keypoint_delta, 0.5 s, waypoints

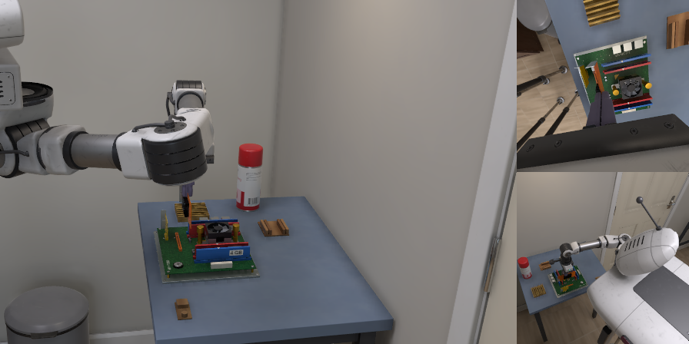R -128 574 1338, 0 100 4, 97 -1 23, 0. Base. Camera 725, 2 36 93, 100 -6 0

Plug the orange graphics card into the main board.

R485548492502501500493501498
